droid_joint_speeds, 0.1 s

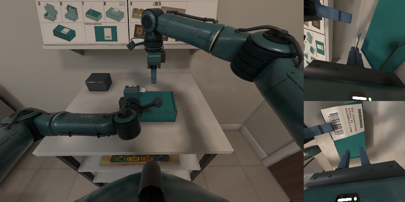R joints 103 4 -90 57 100 -98 -38, 545 -9 180, -1 -2 -100, 100 3 -1, 28. L joints 66 28 -84 129 -8 -101 -6, 489 65 150, 97 2 -24, -24 -1 -97, 0. Torso joints 300. Base. Head 0 42. Camera 113 0 435, 74 0 -67, 0 -100 0

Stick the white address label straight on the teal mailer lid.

[0.00, -0.01, 0.00, 0.00, 0.00, 0.00, 0.00, 0.74, -0.06, -0.71, -0.04, -0.52, -0.06, -0.20, -0.02, 1.00, 0.000, 0.000, 0.000, 0.00, 0.00, 0.00]
